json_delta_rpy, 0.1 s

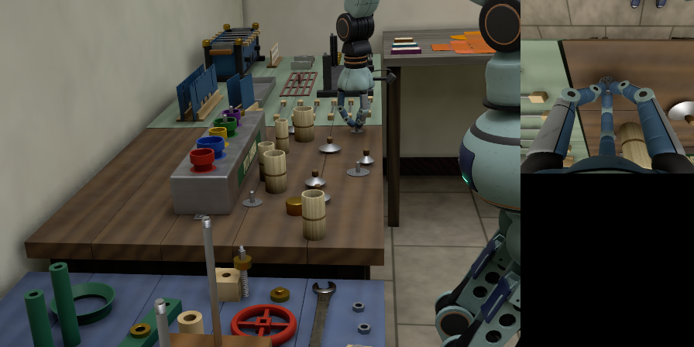R 314 -314 830, 0 0 -100, 49 87 0, 4, tips 0 -9 146, 10 6 146, -9 5 147. Base. Camera 252 1434 1352, 17 -92 -35, -98 -16 -6

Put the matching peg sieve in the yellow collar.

{"arm": {"position": {"x": 2.8, "y": 3.5, "z": 8.9}, "grip": 0.00}}
